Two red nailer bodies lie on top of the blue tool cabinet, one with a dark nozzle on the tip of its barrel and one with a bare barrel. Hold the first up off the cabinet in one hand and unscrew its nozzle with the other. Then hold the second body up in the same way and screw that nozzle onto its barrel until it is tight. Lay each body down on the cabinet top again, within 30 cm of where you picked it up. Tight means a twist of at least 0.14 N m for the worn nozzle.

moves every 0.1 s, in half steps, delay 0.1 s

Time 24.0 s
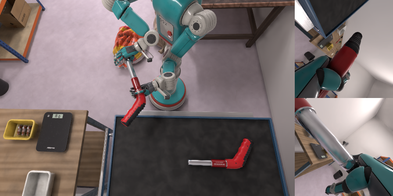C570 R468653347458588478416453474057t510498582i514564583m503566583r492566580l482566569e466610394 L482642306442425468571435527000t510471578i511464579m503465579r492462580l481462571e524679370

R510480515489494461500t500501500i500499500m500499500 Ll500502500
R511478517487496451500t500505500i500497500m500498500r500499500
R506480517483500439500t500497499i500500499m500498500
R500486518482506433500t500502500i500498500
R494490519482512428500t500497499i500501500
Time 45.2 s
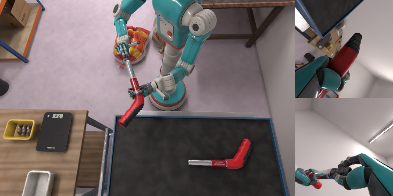C570 R472647350530500405494400498012t511519582i516540582m504543583r494527538l486526534e455663435 L480640305441424471570435529000t509471578i511464579m503465579r492462580l480461571e540682357

R504498503467500608500
R504498503467498608500
R504498503466498606500m500491496r500501500
R503498501466500606500 L503498501
R501498502466500606500e481442489
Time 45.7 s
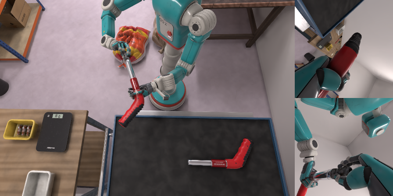C570 R472647350531500405572434523012t510519582i516539582m503543583r493528537l486527534e449653431 L480640305441424471570435529000t509471578i511464579m503465579r492462580l480461571e540682358

R504498503466500606500
R504498503466500606500
R502498504466500606500
R501498502466500606500
R501498502466500606500
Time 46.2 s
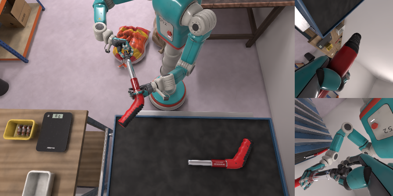C570 R472647350530500405591530529012t510519582i516539582m504543583r493528537l486527534e445638430 L481640304441424471570435528000t510471578i511464579m503465579r492462580l480462571e541682358

R504498503467500608500
R504498503467500604500
R503500501468500601500e506438499
R502500504470500597500
R504498503470498593500
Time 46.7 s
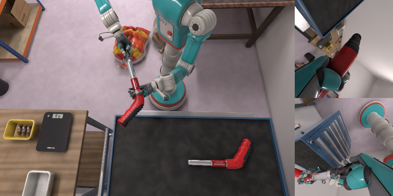C570 R472647350530501405524597508012t510519582i516539582m504543583r493528537l486527534e445623433 L481640304441424471570435528000t510471578i511464579m503465579r492462580l480462571e541682357

R503498501471498581500t499510497i499496499m500493497
R501498502482500549500t500503499i500499499m500498499
R501498502t500499500i500501500m500501500
Rt500497500i500503500m500503500 L501496502
R501498502498500501500t500495500i500506500m500505500
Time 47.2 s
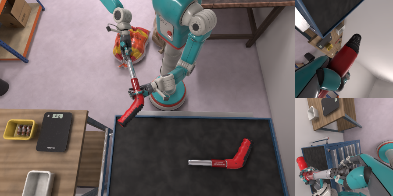C570 R472647350531500405470595491014t510518582i516541582m503544583r493528537l486527534e445620431 L481641304441424471570435528000t510471578i511464579m503465579r492462580l480462571e541682357

Rt500492500i500511500m500508499r500499503l500499502
Rt500495500i500508500m500505499r500499502
Rm501502500r500498503
R504500503504500494500r500499503l501499502
R504500503515500463500 Ll502501499
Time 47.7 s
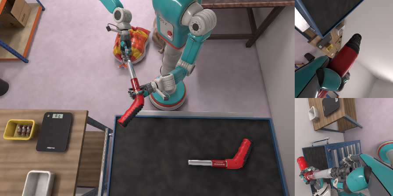C570 R472647350531500405470595490030t510511582i516551583m504551583r493526540l486526536e445621431 L481640304441424471570435529000t509471578i511464579m502465579r492462580l480461571e541682357

R504500503524500432500r500500502l500499502
R501498502526502413500e496520506
R501498502528502403500r500500501l500500501 Lt502480489l500503499
R504498503531500397500
R505498502534500394500
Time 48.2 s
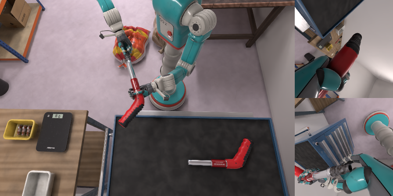C570 R472647350530500405537592512030t510511582i516551583m504551583r494526543l486525539e445627433 L481640304441424471570435529000t509471578i511464579m502465579r492462580l481462570e541682357

R505498502534498394500r500500501
R504498503533500392500l500500501 Ll500500501
R504498503533500392500
R504498503534500394500
R504498503534500394500
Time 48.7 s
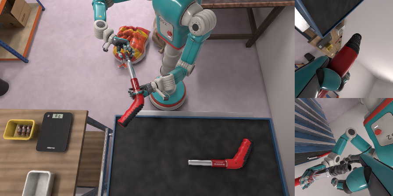C570 R472647350530500405592525529030t510511582i516551583m504551583r494526544l486525539e445639430 L481640304441424471570435529000t509472578i511464579m502465579r492462580l480462571e541682357

R504498503534500394500
R504498503534500394500
R503500501534500394500
R503500501534500394500
R502498504534500394500
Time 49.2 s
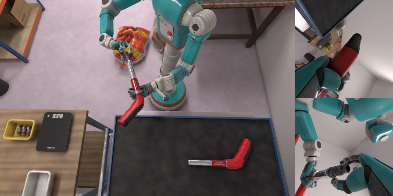C570 R472646350530501405568430521030t510511582i516551583m504551583r494526544l486525540e449653431 L481640304441424471570435529000t509472578i511464579m502465579r492462580l480461571e541682357

R502498504532500394500
R504498503532502394500e538554517
R503500501532502399500
R503500501531500406500
R504496503525498416500e588574501
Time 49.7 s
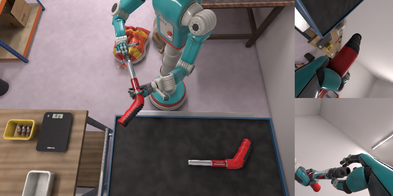C570 R472647350530501405472405491030t510511582i516551583m504551583r494526544l486525540e462672437 L481640304441424471570435529000t509472578i511464579m502465579r492462580l480461571e541682357

R504494504517498436500e530522501
R502498504513500453500e479482502
R496504502515502463500
R498502501513500464500
R501500502512500465500
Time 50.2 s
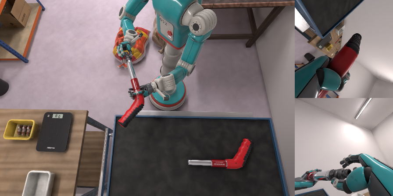C570 R472646350530500405432430479030t510511582i516551583m504551583r494526544l486525540e465673437 L481641304441424471570435529000t509472578i511464579m502465579r492462580l480461571e541682357

R504498503512500461500
R501498502521500438500
R501498502528500417500
R504502503522500437500
R504502503509500473500
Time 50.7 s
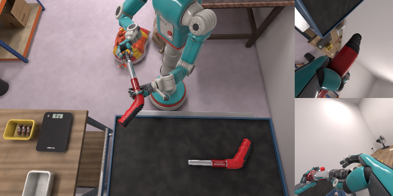C570 R472646350530500405408475471030t510511582i516551583m504551583r494526544l486525540e461670435 L481640304441424471570435529000t509472578i511464579m502465579r492462580l480461571e541682357

hold
hold
R496498500500500500500 L504496503501494502500
R490498498 L504496503503490501500
R491498500 L502496504503492501500
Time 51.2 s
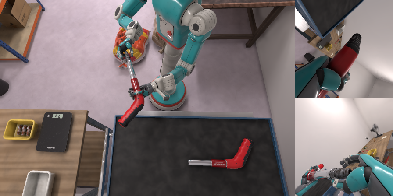C570 R472646350530500405405488470030t510511582i516551583m504551583r494526544l486525540e460670434 L481640304442424470570435530000t509472578i511464579m502465579r492462580l480461571e540682358

hold
hold
hold
R505500502
R508500503t500505500i500495500m500495500
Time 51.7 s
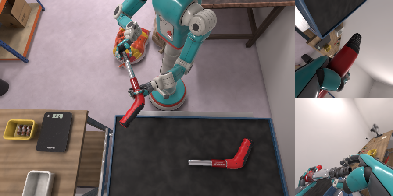C570 R471646350530500405405488470030t510511582i516551583m504551583r494526544l486525540e460669434 L481640304443424468569435532000t509472578i511464579m502465579r492462580l480461571e539682360

hold
Ri500495500m500494500
Rt500504500i500496500m500494499
Ri500496500m500494499
Rt500499500i500496500m500499500
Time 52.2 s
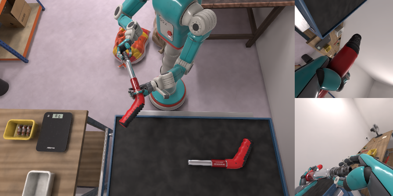C570 R471647350530500405405488470019t510516582i516545583m504545583r494526544l486525540e460670434 L481640304443424468569435531000t509472578i511464579m502465579r492462580l480462571e539682360

Ri500496500
Ri500495500
Ri500495500
Rt500506499i499498499m500497499 L503498501500498500500
Rt501512497i499497498m499494497r500500498l500500499
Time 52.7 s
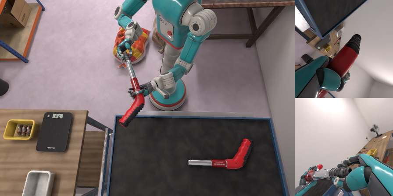C570 R471647350530500405405488470018t510514582i516540583m504544583r494526544l486525540e460670434 L481640304443424468569435531000t509472578i511464579m502465579r492462580l480462571e539682360

Rm499495498l501500498
R502498504497500508500i499495498m500494498r500500498 L501496502
R502498504486500543500r500500498l501500498
R502498504474500578500t501509498r500500498
R502500504475500580500t500510498i499494498r500500498l500500498
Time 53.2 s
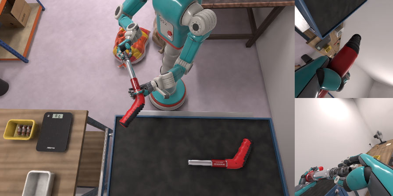C570 R471646350530500405410467472016t510516582i516541582m504543583r494526541l487525537e461670435 L481640304443424467569435532000t509472578i511464579m502465579r492462580l480462571e538682360

R504500503481500561500
R504498503484500548500
R502496504483500547500m500496499r500500498l500501499e532526497
R501500502485500550500
R501502502484502557500
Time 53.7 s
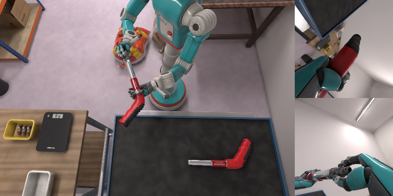C570 R471646350530499405440422482016t510516582i516541582m504543583r494526539l486526535e466675437 L481640304443424467569435532000t509472578i511464579m502465579r492462580l480462571e538682360

R502498504480500563500
R502496504477498570500
R502498504473500585500
R504498503467500599500
R504498503466498606500
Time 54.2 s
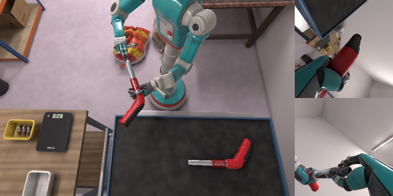C570 R471647350530500404502400500015t510516582i516541582m504543583r494526538l486526535e456665435 L481640304443424467569435532000t509472578i511464579m502465579r492462580l480462571e538682360

R504498503467498608500t499510497r500501500l500501499
R504498503466500606500
R504498503466500606500
R504498503466500606500
R504498503466500606500
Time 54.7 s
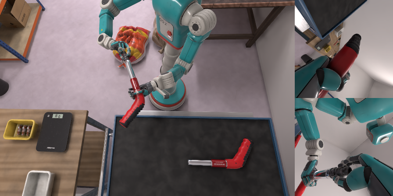C570 R471647350530500405582449526015t510517582i516541582m504542583r494527538l486527534e448652430 L481640304444424467569435532000t509472578i511464579m502465579r492462580l480462571e538682360

R501498502466500606500e484442495
R501498502466500606500
R504498503467500608500
R504498503467500608500
R501498502466500606500 L503498501
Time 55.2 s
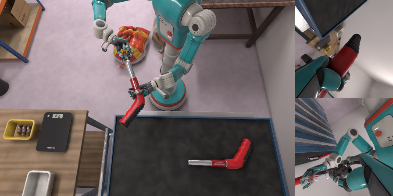C570 R471647350530501405579556525015t510517582i516541582m504542583r494527538l486527534e444634431 L481640304444424467569435532000t509472578i511464579m502465579r492462580l480462571e538682360

R503500501465500605500
R503500501466500602500
R504498503470500600500
R504498503470498597500
R504500503471498595500m500495498
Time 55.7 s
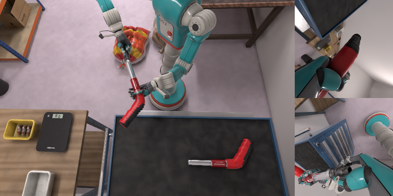C570 R471647350530501405500600501015t510517582i516541582m504542583r494527538l486527534e445621432 L481640304444424467569435532000t509472578i511464579m502465579r492462580l480462571e538682360

R501498502477500570500t500505499i499497499m500497499
R501496502486500534500t500499500i500501500m500501500
Rt500497500i500502500m500503500
Rt500495500i500504500m500504500
Rt500494500i500508500m500508500r500500501l500500501
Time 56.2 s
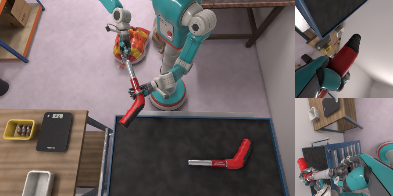C570 R471647350531500405469594490021t510514582i516544583m504546583r494527538l486527534e445621432 L481640304443424467569435532000t509472578i511464579m502465579r492462580l480462571e538682360

Rt500497501i500508500m500506500l500498502
Ri500505500r500500503l500499503
Ri500501500
R503500501508500476500l500500501
R503502501521500440500r500500503l500500502
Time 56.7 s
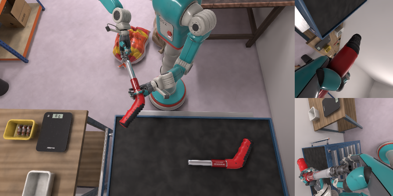C570 R471647350531500405475596492030t510511583i516551583m504551583r494527541l486526537e445621432 L481640304443424467569435532000t509472578i511464579m502465579r492462580l480462571e538682360

R501500502527502415500m500499500
R501496502529502405500
R503496501531502402500
R505498502531500397500
R506498504532500394500
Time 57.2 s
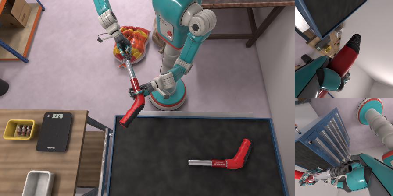C570 R471647350530501404547587515030t510511583i516551583m504551583r494527543l486526539e445625432 L481640304443424467569435532000t509472578i511464579m502465579r492462580l480462571e538682360

R504498504533498392500
R504498503533498392500
R503498501534500394500
R504498503534500394500
R504498503534500394500l501500501
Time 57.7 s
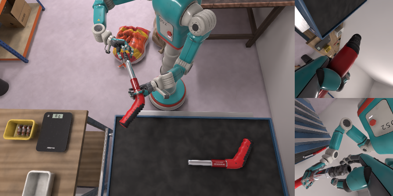C570 R471647350530500405595492530030t510511583i516551583m504551583r494527543l486526539e446643430 L481640304443424467569435532000t509472578i511464579m502465579r492462580l480462571e538682360

R504498503534500394500
R504498503534500394500
R503500501534500394500
R503500501534500394500e521544512
R503498501534500394500
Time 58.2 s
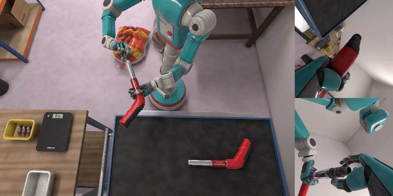C570 R471647350530500405551416516030t510511583i516551583m504551583r494527544l486526540e449654431 L481640304443424467569435532000t509472578i511464579m502465579r492462580l480462571e538682360

R504498503534500394500
R502500504533500396500
R501500502530500407500
R503498501527502415500e560562508
R503498501523502426500
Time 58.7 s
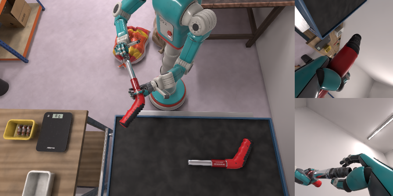C570 R471647350530500405464408488030t510511583i516551583m504551583r494527544l486526540e459668436 L481640304443424467569435532000t509472578i511464579m502465579r492462580l480462571e539682360

R504496503518500437500e539532498
R504496503515498445500e488490499
R501500502518500446500
R497500504521500438500
R499500503527500420500
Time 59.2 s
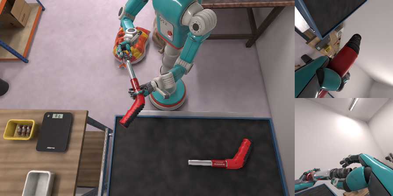C570 R471646350530499405421444475030t510511583i516551583m504551583r494527544l486526540e464673437 L481640304443424467569435532000t509472578i511464579m502465579r492462580l480462571e539682360

R503500501527500420500
R505502502518500451500
hold
hold
R503500501
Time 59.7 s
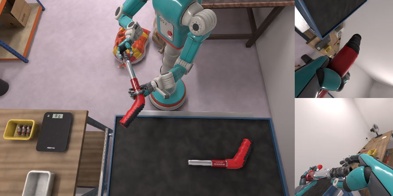C570 R471647350530500405405488470030t510511583i516551583m504551583r494527544l486526540e461670434 L481640304443424467569435532000t509472578i511464579m502465579r492462580l480462571e539682360

R504502503t500507500i500495500m500494500
R504502503
Rt500507500i500495500m500494500
Rt500506500i500495500m500494500
Rt500507500i500495500
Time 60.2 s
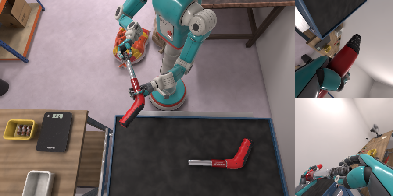C570 R472647350530500405405487470017t510518583i516545583m505545584r494527544l486526540e461671434 L481640304443424467569435532000t509472578i511464579m502465579r492462580l480462571e539682360

Rt500502499i500494500m500499499
Ri499494500
Rt501511497i499497499m499494498
Rt502517495i499497498m499491497r500500498l500500498
Ri499497498
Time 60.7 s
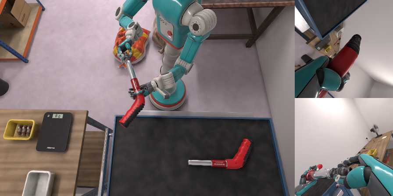C570 R472647350530500405405487470014t509519583i516541583m504544583r494527544l486526539e461671434 L481640304443424467569435532000t509472578i511464579m502465579r492462580l480462571e539682360

R502500504496500506500i499495498m500491497
R501498502486500543500t501514496m500490497r500500498l500500498
R501498502474500578500
R502500504477500574500
R504502503485500555500t499515495r499500498l500500498
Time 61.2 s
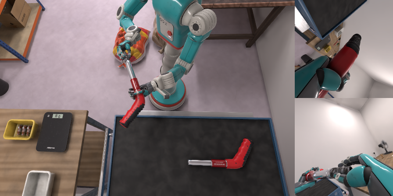C570 R472647350530499405416452474012t511520583i516541583m504544584r494527540l486526536e463672436 L481640304443424467569435532000t509472578i511464579m502465579r492462580l480462571e539682360

R504498503486500543500t498515495
R504498503487498540500e530526496
R501498502486500538500r500501498l500501499
R500500500486502547500
R500500500481502565500 L503496501
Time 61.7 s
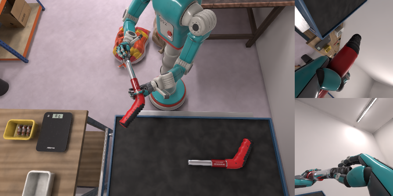C570 R472647350530500404446418483012t511521583i516541582m504544584r493527538l486527534e469677437 L481640304444424467569435532000t509472578i511464579m502465579r492462580l480462571e538682360

R504498503475498580500t498516495i499494499m500490496r500501499
R502496504470498591500t498517493i499494498m500489495
R502496504468498601500t498518493
R504498504466500606500t498518493
R504498504465500609500
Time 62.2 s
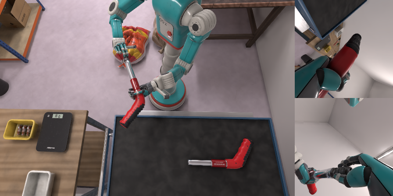C570 R471647350530500405517402505012t510520583i516541582m504543583r493528537l486527534e455663434 L481640304443424467569435532000t509472578i511464579m502465579r492462580l480461571e538682360

R504498503465500609500
R503498501467500608500
R503498501466500606500
R504498503466500606500
R504498503466500606500e484442495
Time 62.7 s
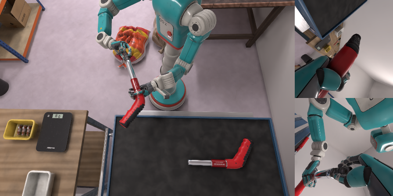C570 R472647350530500405592474529012t510520583i516541582m504543583r493528537l486527534e447648430 L481640304444424467569435532000t509472578i511464579m502465579r492462580l480462571e538682360

R504498503466500606500
R501498502466500606500
R501500502467500608500
R503498501467500608500
R504498503468500606500
